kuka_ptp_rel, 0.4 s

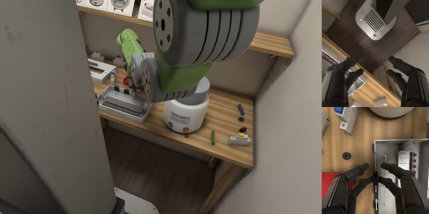R joints -40 29 25 35 128 120 -2, 497 89 849, 0 -24 -97, -100 0 0, 25, tips 19 -21 146, 18 20 147, -18 12 145, -18 -12 145. L joints -4 -61 35 134 127 139 86, 194 191 918, 0 0 -100, -71 71 0, 58, tips 18 37 146, 18 -37 147, -18 -37 146, -18 37 147. Torso joints 769. Base. Camera -196 -233 1442, 70 20 -68, 35 -93 8

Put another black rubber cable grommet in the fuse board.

R: PTP_REL {A1 0.37, A2 2.75, A3 -3.28, A4 -1.84, A5 2.39, A6 -2.14, A7 1.06}
R: GRIP(25.6)
L: PTP_REL {A1 -0.09, A2 -0.01, A3 -0.04, A4 0.05, A5 0.00, A6 -0.02, A7 0.10}
L: GRIP(58.2)
